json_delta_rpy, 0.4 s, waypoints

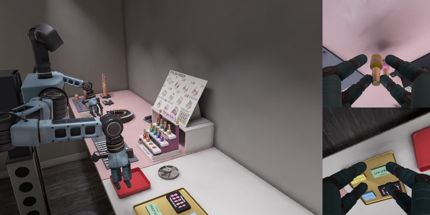R 264 -504 941, 12 -4 -99, 34 94 0, 28, tips 19 -22 131, 19 22 131, -19 22 131, -19 -22 131. L 329 420 861, 21 -15 -97, 60 80 0, 26, tips 18 21 131, 19 -21 131, -19 -13 132, -19 13 132. Base. Camera 108 -1176 1458, 39 86 -33, 91 -42 -1

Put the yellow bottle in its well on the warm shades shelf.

{"right": {"position": {"x": 0.2, "y": 0.2, "z": 0.1}, "rotation": {"roll": 0.0, "pitch": 0.1, "yaw": 0.0}, "thumb": {"thumb_x": 0.0, "thumb_y": -0.2, "thumb_z": 0.0}, "index": {"index_x": 0.0, "index_y": 0.3, "index_z": 0.0}, "middle": {"middle_x": 0.0, "middle_y": 0.2, "middle_z": 0.6}, "ring": {"ring_x": 0.0, "ring_y": 0.6, "ring_z": 0.5}}, "left": {"position": {"x": 67.6, "y": -128.9, "z": 55.9}, "rotation": {"roll": -0.5, "pitch": 0.0, "yaw": 3.2}, "thumb": {"thumb_x": 0.0, "thumb_y": -0.1, "thumb_z": 0.0}, "index": {"index_x": 0.0, "index_y": 0.1, "index_z": 0.1}, "middle": {"middle_x": 0.0, "middle_y": 6.7, "middle_z": -2.2}, "ring": {"ring_x": 0.0, "ring_y": -6.7, "ring_z": -2.2}}, "base": {"forward": 0.1, "left": 0.0, "turn_left": 0.0}}
